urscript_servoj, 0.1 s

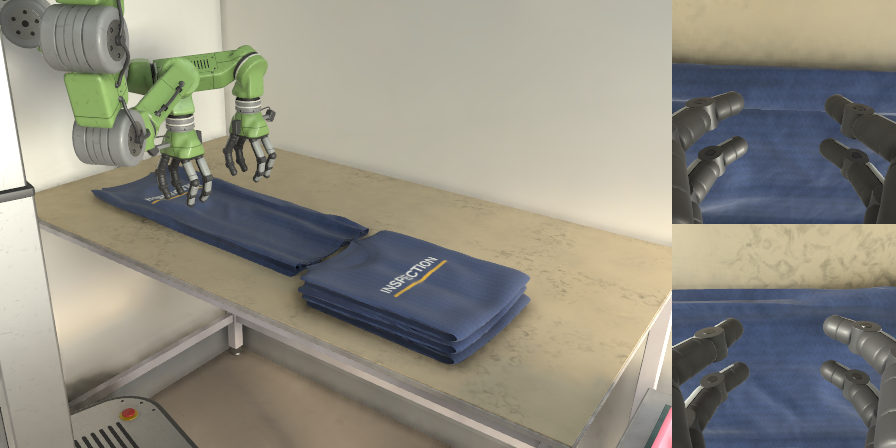R joints -42 -32 35 101 133 129 71, 274 -25 80, 0 0 -100, -25 97 0, 55, tips 18 -36 147, 18 35 147, -18 36 147, -18 -35 147. L joints -24 -6 48 54 140 118 -91, 475 27 80, 0 0 -100, 25 -97 0, 55, tips 18 35 146, 18 -36 146, -18 -36 147, -18 36 146. Torso joints 821. Base. Camera -369 -1339 631, 58 71 -40, 78 -63 2
servoj([-0.7284, -0.5615, 0.6022, 1.7589, 2.3283, 2.2586, 1.2339]) # right
rq_move(144) # right
set_thumb([0.018, -0.036, 0.147]) # right
set_index([0.018, 0.035, 0.147]) # right
set_middle([-0.018, 0.036, 0.147]) # right
set_ring([-0.018, -0.035, 0.147]) # right
servoj([-0.4110, -0.0999, 0.8296, 0.9372, 2.4474, 2.0513, -1.5935]) # left
rq_move(143) # left
set_thumb([0.018, 0.035, 0.146]) # left
set_index([0.018, -0.036, 0.146]) # left
set_middle([-0.018, -0.036, 0.147]) # left
set_ring([-0.018, 0.036, 0.146]) # left
set_torso([0.821])
set_base([0.000, 0.000, 0.0000])

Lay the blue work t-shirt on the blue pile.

servoj([-0.7251, -0.5580, 0.5984, 1.7556, 2.3322, 2.2527, 1.2344]) # right
rq_move(143) # right
set_index([0.018, 0.036, 0.147]) # right
set_ring([-0.018, -0.036, 0.147]) # right
servoj([-0.4096, -0.0975, 0.8246, 0.9356, 2.4507, 2.0454, -1.5915]) # left
rq_move(142) # left
set_thumb([0.018, 0.036, 0.146]) # left
set_index([0.018, -0.036, 0.147]) # left
set_middle([-0.018, -0.036, 0.146]) # left
